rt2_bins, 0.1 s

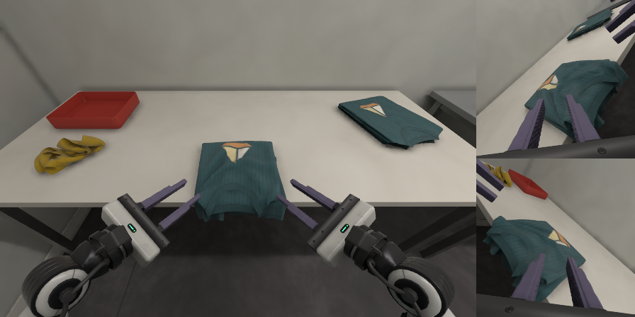R 423 -126 915, 82 50 -29, 58 -71 40, 40. L 422 125 915, 81 -50 -29, -58 -70 -41, 40. Base. Head 0 45. Camera 151 0 1304, 71 0 -71, 0 -100 0

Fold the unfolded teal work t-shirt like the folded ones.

0 132 130 126 128 135 128 188 133 126 126 128 135 128 187 128 128 128 128 128
